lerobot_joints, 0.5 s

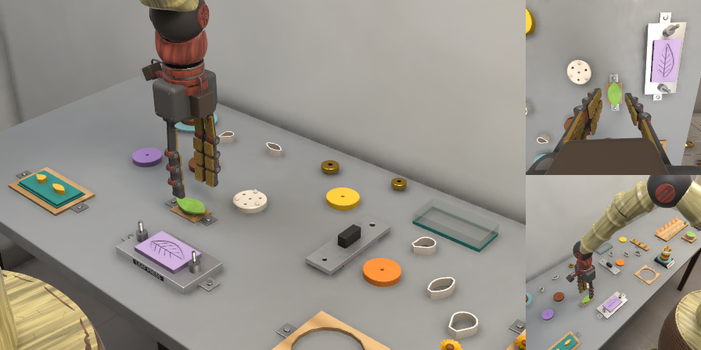R joints -24 26 30 89 0 35 112, 558 236 67, -1 -1 -100, -100 -3 1, 48. Torso joints 263. Base. Camera -143 -642 737, 60 61 -51, 70 -71 -3
{"j1.pos": -24.0, "j2.pos": 26.2, "j3.pos": 29.8, "j4.pos": 89.5, "j5.pos": -0.3, "j6.pos": 35.1, "j7.pos": 112.5, "grip.pos": 36, "t1.pos": 262.5, "forward.pos": 0.0, "left.pos": 0.0, "turn_left.pos": 0.0}

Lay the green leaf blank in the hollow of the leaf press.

{"j1.pos": -24.1, "j2.pos": 27.5, "j3.pos": 30.6, "j4.pos": 89.0, "j5.pos": -0.2, "j6.pos": 32.8, "j7.pos": 112.4, "grip.pos": 36, "t1.pos": 262.6, "forward.pos": 0.0, "left.pos": 0.0, "turn_left.pos": 0.0}
